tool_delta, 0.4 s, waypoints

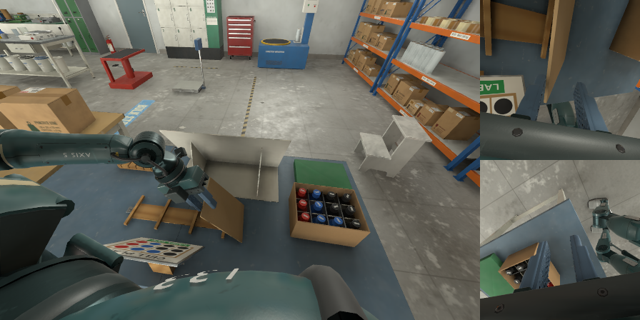R 440 262 59, 0 100 0, -39 0 -92, 27. L -94 418 271, 46 89 -6, 88 -46 -13, 37. Base. Head 23 43. Camera 586, 0 68 73, 100 0 0

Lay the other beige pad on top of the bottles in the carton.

R500500500 L499506509503500500490 B500500500
